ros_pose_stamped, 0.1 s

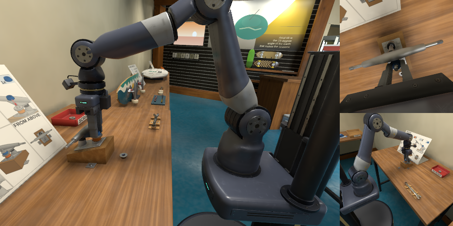R 538 59 90, 0 0 -100, 2 -100 0, 24. Base. Camera 319 515 323, -1 -95 -33, -100 -2 7
pose: {position: {x: 0.5379, y: 0.0595, z: 0.0901}, orientation: {x: 1.000, y: 0.011, z: -0.002, w: 0.001}}
gripper: {position: 0.0236}
base: {forward: 0.0000, left: 0.0000, turn_left: 0.000}

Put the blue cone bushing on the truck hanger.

pose: {position: {x: 0.5377, y: 0.0603, z: 0.0895}, orientation: {x: 1.000, y: 0.011, z: -0.002, w: 0.001}}
gripper: {position: 0.0386}
base: {forward: 0.0001, left: -0.0002, turn_left: 0.000}
